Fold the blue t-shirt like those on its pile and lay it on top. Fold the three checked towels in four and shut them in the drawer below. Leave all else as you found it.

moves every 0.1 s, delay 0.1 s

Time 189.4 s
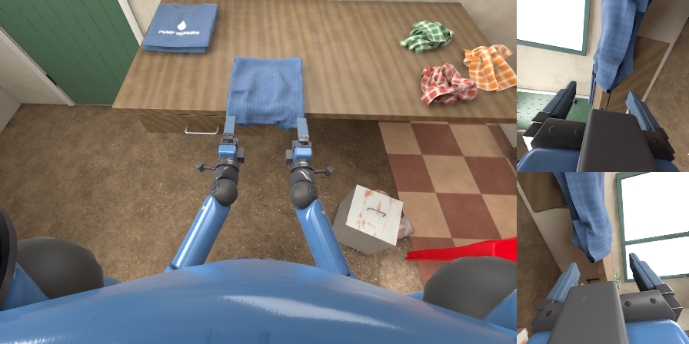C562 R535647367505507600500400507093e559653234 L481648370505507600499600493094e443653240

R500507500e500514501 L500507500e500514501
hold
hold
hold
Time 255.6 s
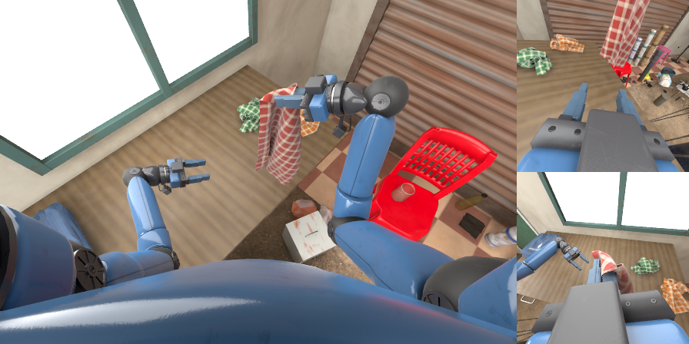C562 R513602355418542540540491591006e558643286 L456684352591533527528500404052e439651266

R494497491500487503500 L508505497500513499500
R494497491500487503500 L508505497500513499500
R495497491500487503500 L508505497500513500500
R495497490500487503500 L507504497500513500500
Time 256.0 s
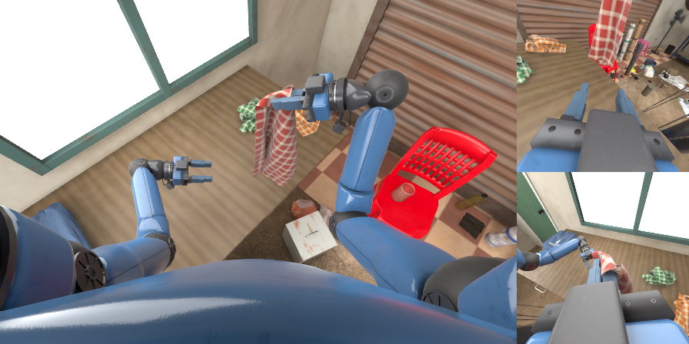C562 R510601351410538523522492597006e559641288 L459687350594532508509500400052e436648275

R495497490500488503500 L507504497500512500497
R495497491500489503500 L507504497500511500500
R495497492500489503500 L507504497500511499496
R496497493500490502500 L505504497500510500500
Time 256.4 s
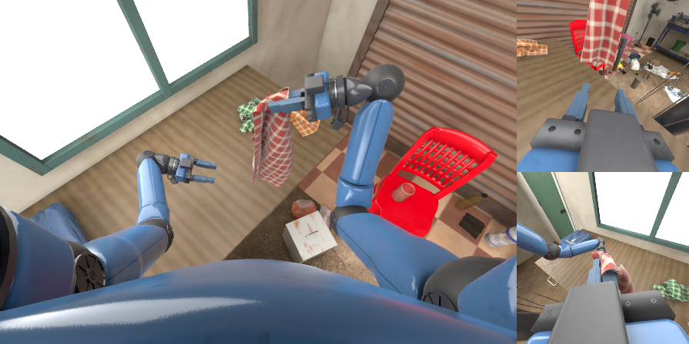C562 R508599347406533507505493600006e559640291 L462689349595531491491500400048e434645284

R497497493500491502500 L504503498501509500500
R497498494500492502500 L504502498501508500500
R498498495500494502500 L504502498500506500500
R499499497500497501500 L502501499500504500500
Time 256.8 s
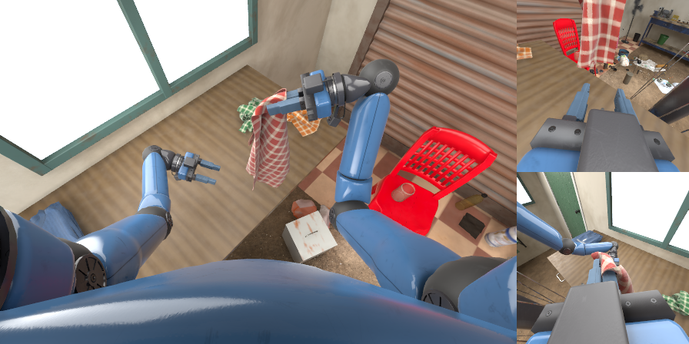C562 R507599345405531496493493600006e559639292 L464690348593531480479500402048e434642289

hold
L500499500500500500500
hold
hold
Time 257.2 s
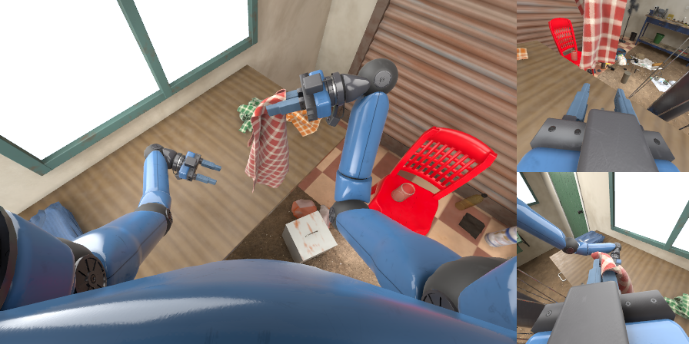C562 R507599344405531495492493599006e559639293 L464690348593531479478500403048e434642291

hold
hold
hold
hold
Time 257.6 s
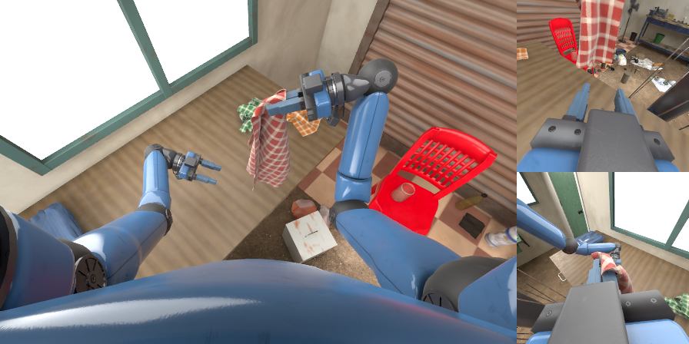C562 R507599344405531495493493599006e559639292 L464690348593531479478500403048e434642290

hold
hold
hold
hold
hold
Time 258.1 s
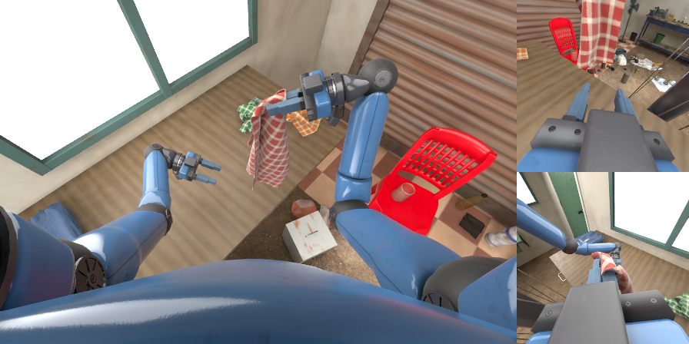C562 R507599344405531495493493599006e559639292 L464690348593531479478500403048e434642290

hold
hold
hold
hold
hold
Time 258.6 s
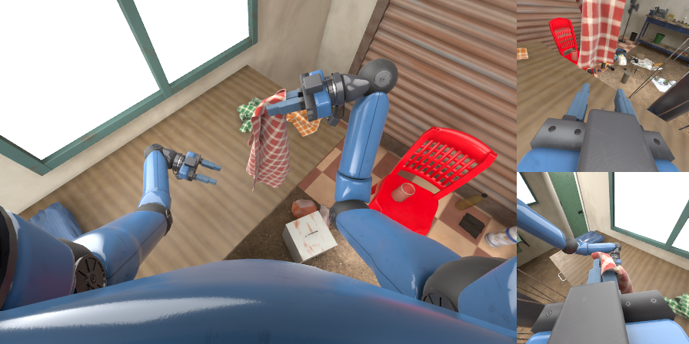C562 R507599344405531495493493599006e559639292 L464690348593531479478500403048e434642290

hold
L500493504500498500500
L501485508500495500500
R500499499 L502479511500494500500
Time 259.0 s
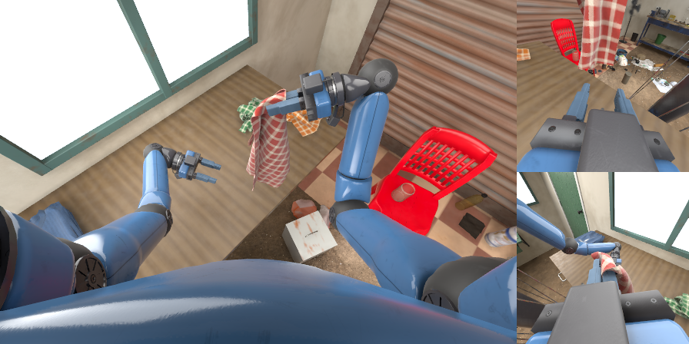C562 R507599344405531495493493599006e559639292 L464687350593531482481500402048e434642289

R500499499 L502476513500493500500
L502473515500492500500
L502471515500491500500
L502472515500491499500
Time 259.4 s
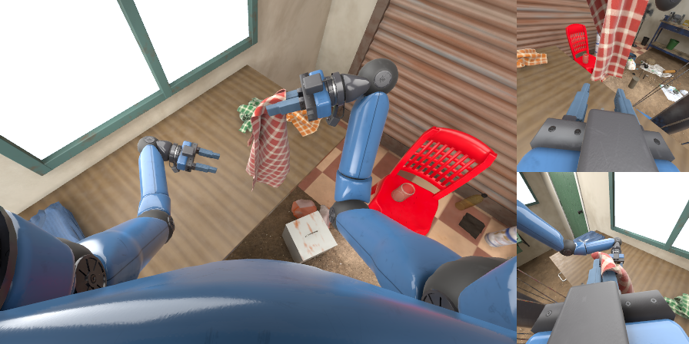C562 R507598344405531495493493599006e559639293 L465676356595532493493500400048e435644286

L502474514500492499500
L502478512500494500500
L502483509500495500500
L501490505
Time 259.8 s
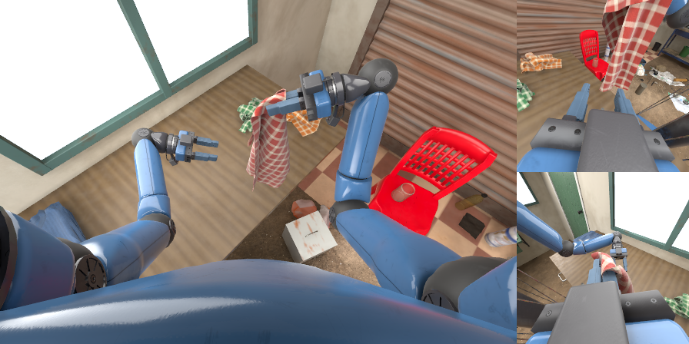C562 R507598344405531495493493599006e559639293 L466666362595532503503500400048e436645284

hold
hold
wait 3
L499500500
hold
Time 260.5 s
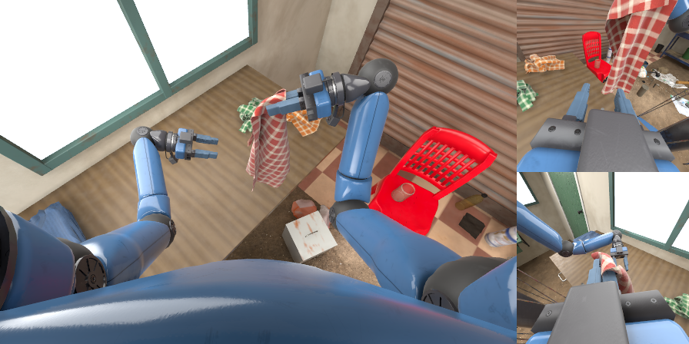C562 R507598344405531495493493599006e559639293 L466665362595531504504500400048e436645284

hold
hold
L509500502500501500500
L519499505500502500503
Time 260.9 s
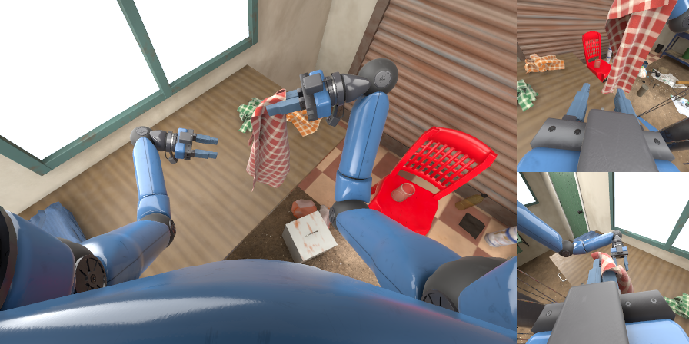C562 R507598344405531495493493599006e559639293 L468665363595531503503500400048e437645285

L527499507500502500500
L530498508500502500504
L527498507500502500500
L522498506500502500500
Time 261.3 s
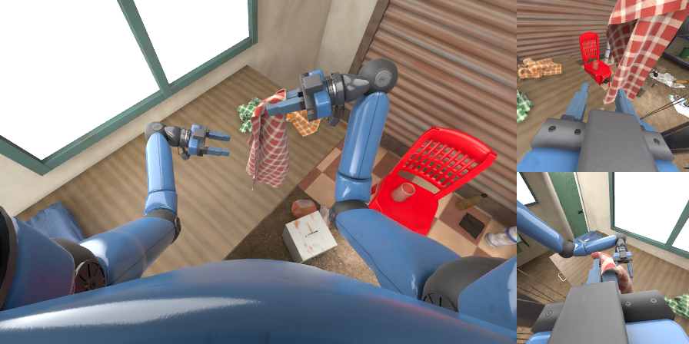C562 R507599344405531495493493599006e559639292 L479665366595531500500500400052e440644288

L512499503
hold
hold
hold
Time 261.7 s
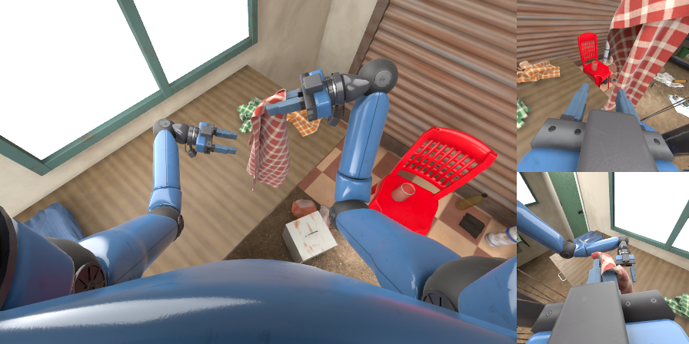C562 R507599344405531495493493599006e559639292 L483665367595531499499500400052e441643289

hold
hold
hold
hold
hold
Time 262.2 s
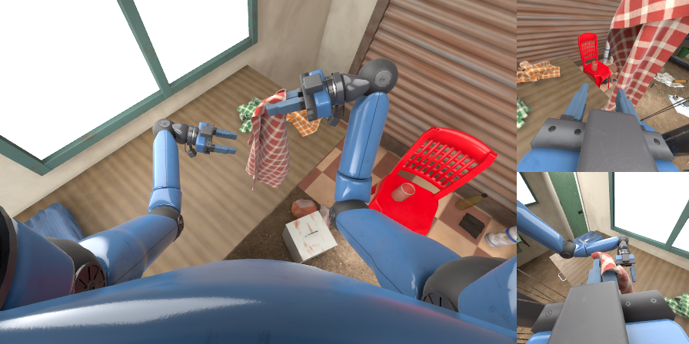C562 R507599344405531495493493599006e559639292 L482665367595531499499500400052e441643288

hold
L500496494501497498500
L500491489501493497500
L499488485501490496500
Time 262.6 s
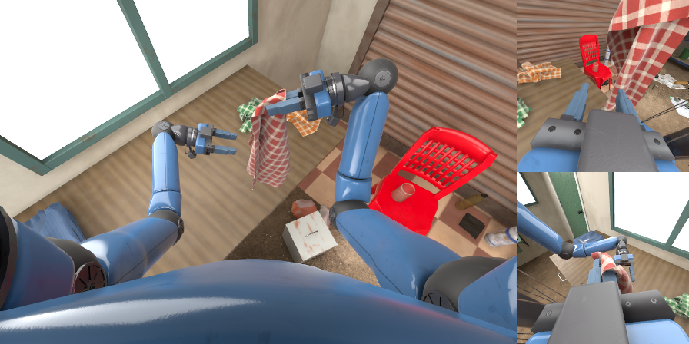C562 R507599344405531495493493599006e559639292 L482663364596529504504501400052e441646283

L499486482502489494497
L499484479502487493500
L499483478501486493500
L498483477501486493500
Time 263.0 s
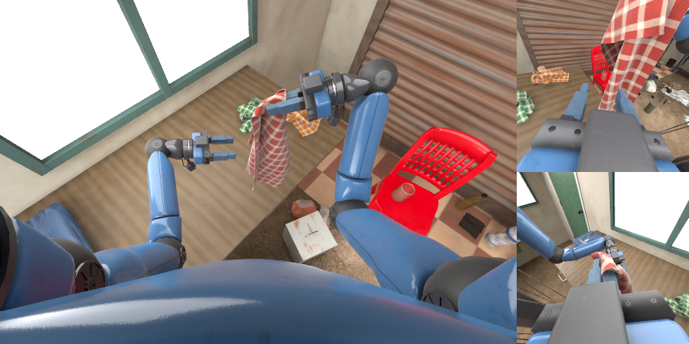C562 R507598344405531495493493599006e559639293 L482656356595520523523502403049e444651265

L498483478502486493500
L498484479502487494500
L498485481502489494500
L498487484501490495500
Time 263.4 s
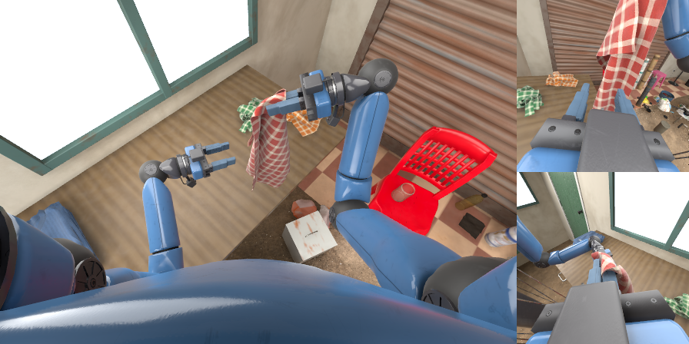C562 R507598344405531495493493599006e559639293 L481649347590511542542501409049e449653246

L498490487501492496497
L499495493501496497500
L500499499501499499497
L500500501500500500497
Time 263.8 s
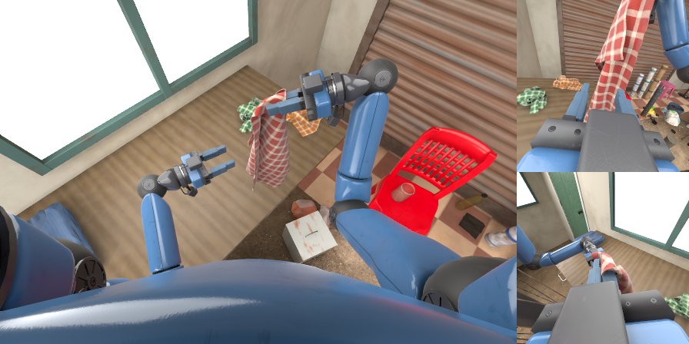C562 R507598344405531495493493599006e559639293 L480646343587507549549500413046e451652238

hold
hold
hold
L503494497499496502500
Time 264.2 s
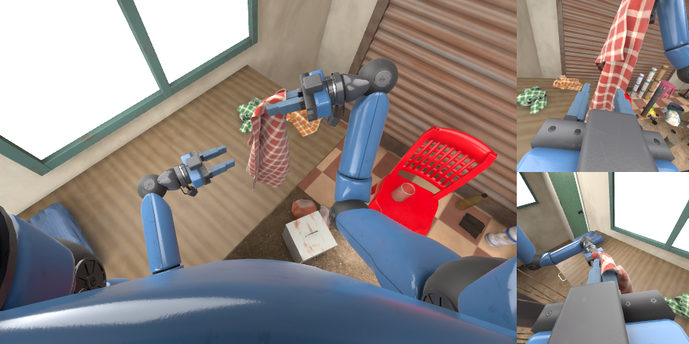C562 R507599344405531495493493599006e559639292 L480646343587507549549500413046e451652238

L507487496497492503494
L509481495496489504500
L510479494496487505495
L510477494496486505500
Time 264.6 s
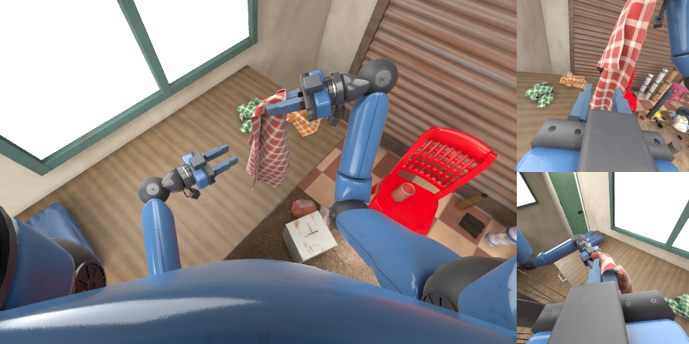C562 R507599344405531495493493599006e559639293 L484639341578515561562499421035e451650229

L509477494496487505497
L508480495497489505500
L506485496497491504500
L503492498498494502500
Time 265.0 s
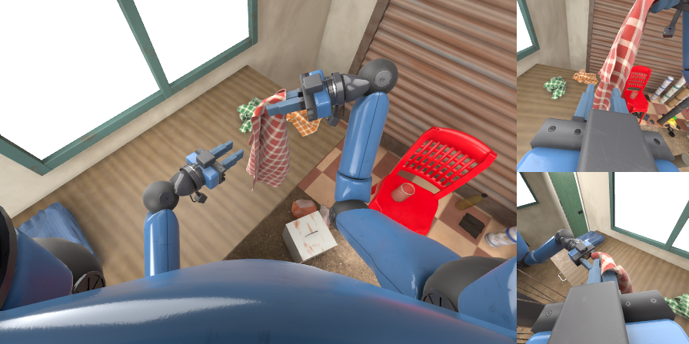C562 R507598344405531495493493599006e559639293 L487631339565524572575500433032e447649224

L501497500500498500500
hold
hold
hold
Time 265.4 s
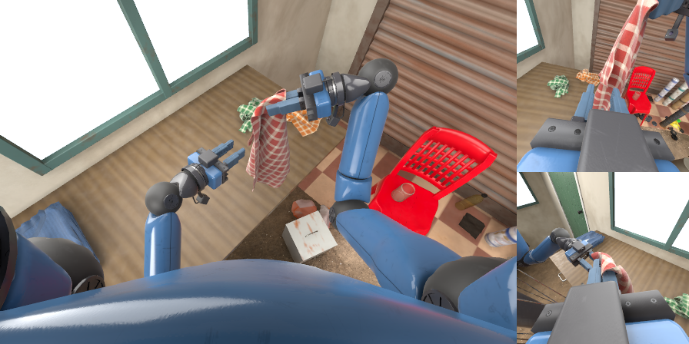C562 R507598344405531495493493599006e559639293 L488630339563524573576500435032e446649223

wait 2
L504500503
L510500506
L514500510
L515500513
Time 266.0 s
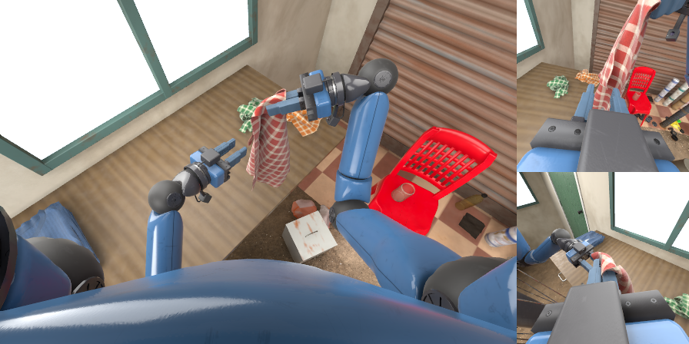C562 R507598344405531495493493599006e559639293 L491630341563524574576500435032e445650227

L515502515
L514504516
L511505514
L508504512
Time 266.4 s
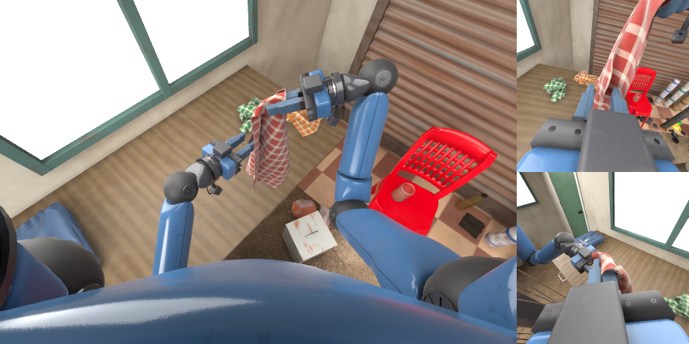C562 R507599344405531495493493599006e559639292 L497631348563524573576500435032e445652234

L504502507
hold
L500500499
hold
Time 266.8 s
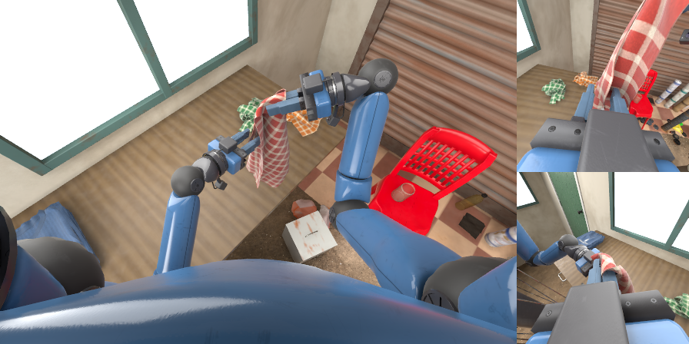C562 R507599344405531495493493599006e559639292 L498632350563524573576500435032e445652236

hold
hold
hold
hold
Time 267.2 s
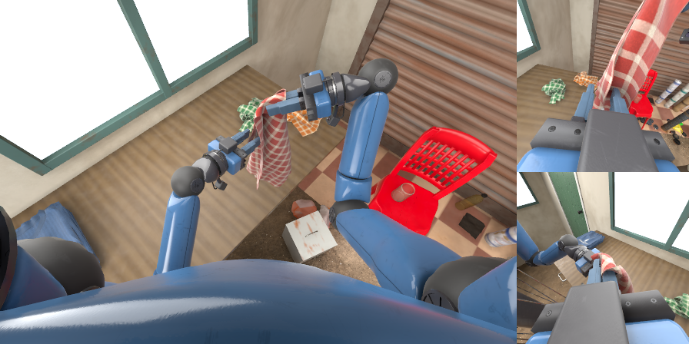C562 R507598344405531495493493599006e559639293 L499632350563524573576500435032e445652236

L500500500500500500484
hold
hold
hold
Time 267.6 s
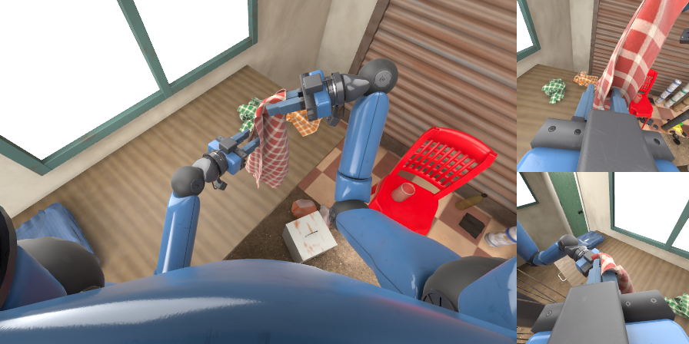C562 R507598344405531495493493599006e559639293 L499633350563524573576500435019e445652236

L500499499500500500484
hold
hold
L500500500
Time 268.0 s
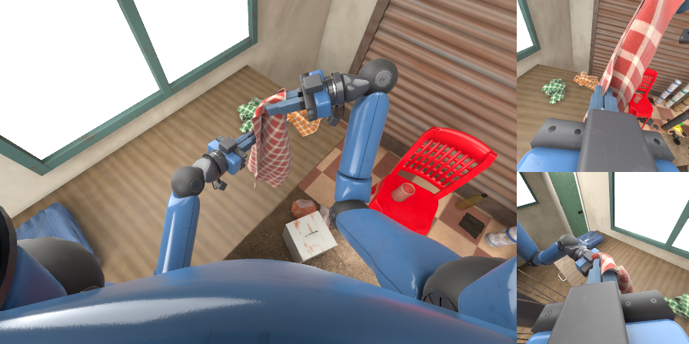C562 R507598344405531495493493599006e559639293 L499632350563524573576500435006e445652236

hold
hold
hold
hold
